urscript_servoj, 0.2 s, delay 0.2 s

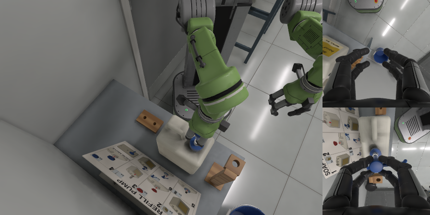R joints -3 17 62 32 121 146 -21, 600 -171 1084, -1 -1 -100, -82 57 0, 10, tips 19 -13 145, 18 13 145, -18 12 146, -18 -12 146. L joints -10 -10 67 59 116 152 34, 500 123 1029, 1 0 -100, 4 100 0, 32, tips 18 24 147, 18 -24 147, -18 -24 147, -18 24 147. Torso joints 830. Base. Camera 790 -267 1657, -43 -4 -90, 0 100 -4
servoj([-0.0545, 0.2998, 1.0848, 0.5601, 2.1065, 2.5521, -0.3707]) # right
rq_move(235) # right
set_thumb([0.019, -0.013, 0.145]) # right
set_index([0.018, 0.013, 0.145]) # right
set_middle([-0.018, 0.012, 0.146]) # right
set_ring([-0.018, -0.012, 0.146]) # right
servoj([-0.1793, -0.1826, 1.1615, 1.0261, 2.0285, 2.6557, 0.5970]) # left
rq_move(191) # left
set_thumb([0.018, 0.024, 0.147]) # left
set_index([0.018, -0.024, 0.147]) # left
set_middle([-0.018, -0.024, 0.147]) # left
set_ring([-0.018, 0.024, 0.147]) # left
set_torso([0.830])
set_base([0.000, 0.000, 0.0000])

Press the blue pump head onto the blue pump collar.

servoj([-0.0532, 0.3239, 1.0474, 0.5732, 2.1356, 2.5308, -0.3517]) # right
rq_move(255) # right
set_thumb([0.018, -0.009, 0.144]) # right
set_index([0.018, 0.005, 0.143]) # right
set_middle([-0.018, 0.005, 0.143]) # right
set_ring([-0.018, -0.005, 0.143]) # right
servoj([-0.1787, -0.1805, 1.1596, 1.0242, 2.0294, 2.6554, 0.5971]) # left
rq_move(190) # left
